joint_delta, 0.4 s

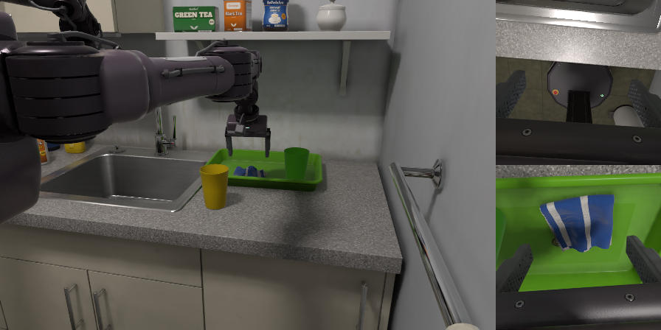R joints 90 25 -91 36 -67 0 94, 746 -287 108, 37 5 -93, -12 99 0, 100. L joints 130 14 -117 90 -75 39 162, 497 52 253, 0 0 -100, 0 -100 0, 110. Torso joints 791. Camera -291 -531 441, 92 22 -33, 23 -97 0

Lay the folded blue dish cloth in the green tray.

R541438476395394545465500 L500499500500500500500500
